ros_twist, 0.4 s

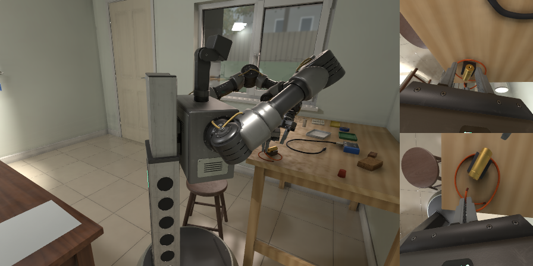R 401 30 54, 14 22 -97, 86 -52 0, 4. L 529 99 64, -37 -11 -92, 30 -95 0, 42. Base. Camera -201 -798 459, 28 90 -32, 96 -29 3

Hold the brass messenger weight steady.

right_twist: {linear: {x: -0.004, y: 0.009, z: 0.006}, angular: {x: 0.00, y: 0.00, z: -1.18}}
right_gripper: {position: 0.000}
left_twist: {linear: {x: -0.038, y: -0.036, z: -0.041}, angular: {x: 0.00, y: 0.00, z: 0.00}}
left_gripper: {position: 0.042}
cmd_vel: {linear: {x: 0.000, y: 0.000}, angular: {z: 0.000}}
